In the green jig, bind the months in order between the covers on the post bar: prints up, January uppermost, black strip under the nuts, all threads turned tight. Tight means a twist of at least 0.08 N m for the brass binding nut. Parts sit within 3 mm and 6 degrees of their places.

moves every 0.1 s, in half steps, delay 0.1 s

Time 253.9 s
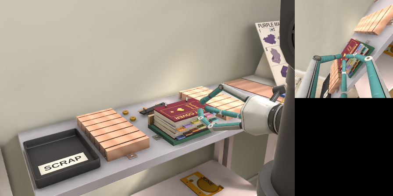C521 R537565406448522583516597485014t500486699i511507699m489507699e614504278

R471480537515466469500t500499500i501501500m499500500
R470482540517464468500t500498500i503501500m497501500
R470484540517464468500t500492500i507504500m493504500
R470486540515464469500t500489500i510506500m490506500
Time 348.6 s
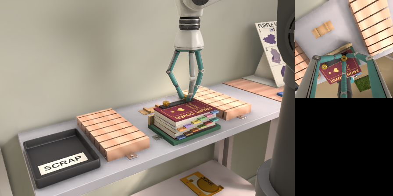C521 R530569437500600499590500457017t500485700i513507699m487508699e612460420

Rt500502499i497499499m503498499
Rt500508497i491495496m510494496
R498498496500524500500t500511497i489494496m513493496
R498498496500568500500
R500498496502608499500m511493496
R501498497502630499500i488494495m511492495
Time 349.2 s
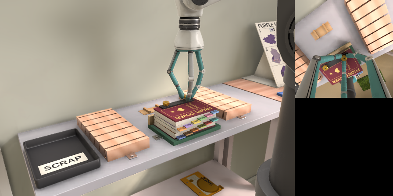C521 R530569437500600499584500446015t500487699i513507699m489508699e613460419

R501496497502636499500t500509497i487494495m511491495e509520490
R501498497500640500500
R501498497500640500500t500510497
R499498498500640500500i487494495m512491495
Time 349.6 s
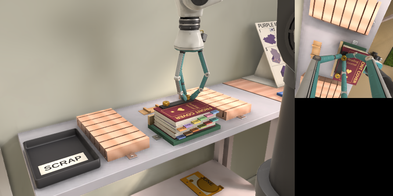C521 R530569437500600500523500403015t500486699i513506699m489507699e614464417

R499498498500640500500i486494495e506522489
R499498498500640500500t500510496m513490494
R498496496500640500500t500511496
R500498496500640500500i485492494m514489494
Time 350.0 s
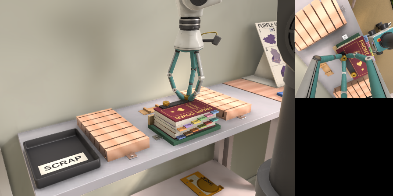C521 R530569438500600500445500416015t500487699i512507699m489507699e615468415

R498496496500640500500t500512496e503522488
R498498496500640500500i484492494
R498498496500642500500m515489493
R499496498499642498500
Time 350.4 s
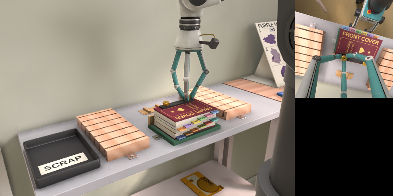C521 R530569437500600500402500482014t500487699i512507699m488507699e616472413

R501496497500640500500e502524486
R501498497500640500500
R498498496500640500500
R498498496500640500500
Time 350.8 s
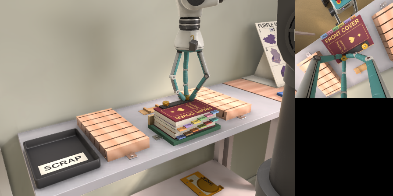C521 R530569437500600500419500559014t500487699i512507699m489507699e616477411

R498498496500640500500e501528482
R499496498500640500500
R499496498500640500500
R499498498500640500500
